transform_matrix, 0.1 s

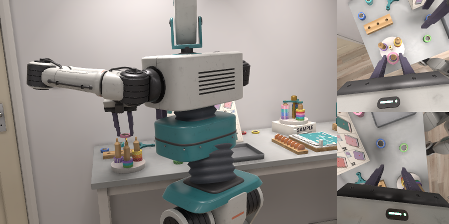R 411 -139 143, 0 0 -100, -60 80 0, 66. L 405 67 172, 25 -23 -94, -67 -74 0, 44. Base. Camera -773 776 509, 76 -62 -19, -63 -77 -5
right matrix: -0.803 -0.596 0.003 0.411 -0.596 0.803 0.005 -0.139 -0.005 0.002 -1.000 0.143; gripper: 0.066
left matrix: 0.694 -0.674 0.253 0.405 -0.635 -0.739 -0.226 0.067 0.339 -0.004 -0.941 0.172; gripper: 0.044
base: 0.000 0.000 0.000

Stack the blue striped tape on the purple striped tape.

right matrix: -0.878 -0.479 -0.005 0.400 -0.479 0.878 0.002 -0.187 0.004 0.004 -1.000 0.120
left matrix: 0.685 -0.684 0.252 0.404 -0.642 -0.729 -0.236 0.065 0.345 0.000 -0.938 0.166; gripper: 0.030
